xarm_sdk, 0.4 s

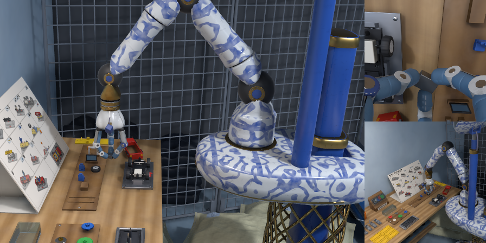R 496 0 87, 0 4 -100, 91 -42 -2, 17, tips 0 -16 145, 15 8 145, -15 8 145. Base. Camera 317 1403 765, -3 -93 -37, -100 1 5
arm.set_servo_cartesian([496.3, 0.5, 86.5, -178.8, -2.1, 64.9])
arm.set_gripper_position(104)
arm.move_thumb(0.0, -16.2, 145.2)
arm.move_index(14.5, 8.3, 145.4)
arm.move_middle(-15.0, 8.2, 145.3)
base.move(0.0, 0.0, 0.0)

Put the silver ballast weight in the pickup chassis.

arm.set_servo_cartesian([470.5, -12.1, 86.0, -179.9, -0.9, 98.8])
arm.set_gripper_position(15)
arm.move_thumb(0.0, -12.1, 143.3)
arm.move_index(5.2, 5.4, 141.1)
arm.move_middle(-5.7, 4.0, 141.1)
